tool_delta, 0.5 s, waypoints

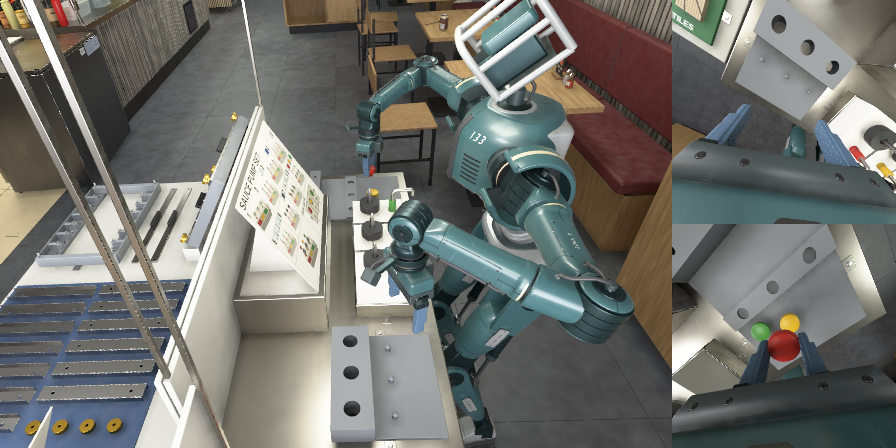R 69 776 1302, 0 100 1, 42 -1 91, 40. L 98 662 581, 0 100 -1, -34 1 94, 90. Base. Camera 913, -4 61 79, 100 6 0

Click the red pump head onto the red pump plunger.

R435349399500500498461 L500500500500500500500
